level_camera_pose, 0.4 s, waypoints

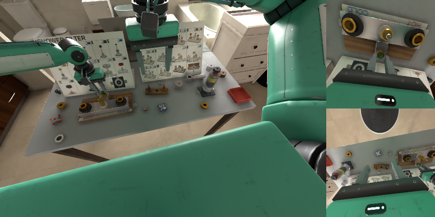R -23 216 282, 1 100 -1, -97 0 -23, 65. L -327 435 387, 0 100 0, -97 0 -24, 24. Base. Camera 527, 0 85 53, 100 0 0
R494554321501600499403500477065 L418609347500600500403500476024 B500500500

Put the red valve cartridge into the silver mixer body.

R494554321500600500403500477065 L430598349501600501403501476036
